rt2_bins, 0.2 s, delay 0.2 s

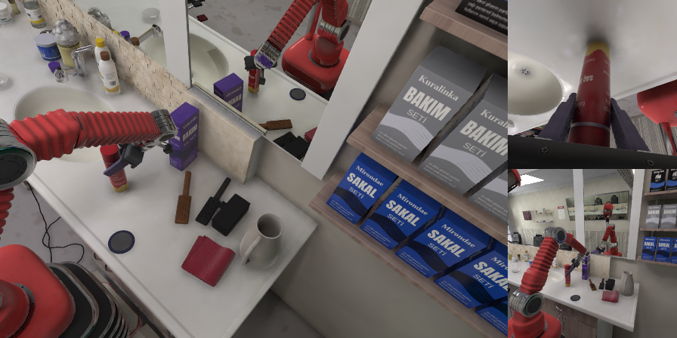R 490 121 979, -42 49 -77, -77 -64 0, 53. Camera 203 -542 1853, 56 28 -78, 62 -77 17

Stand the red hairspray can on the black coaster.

0 128 128 132 128 128 128 168
